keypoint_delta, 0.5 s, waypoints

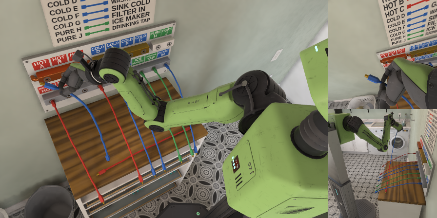R -227 584 466, -65 66 -38, -27 26 93, 0, tips 17 36 107, 19 53 109, 7 46 62, -10 43 55. Base. Camera 1904, 10 80 59, 99 -13 0

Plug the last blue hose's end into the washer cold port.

R500501499500499500500500500t505526481i506477479m500500500r500501499 B500500500
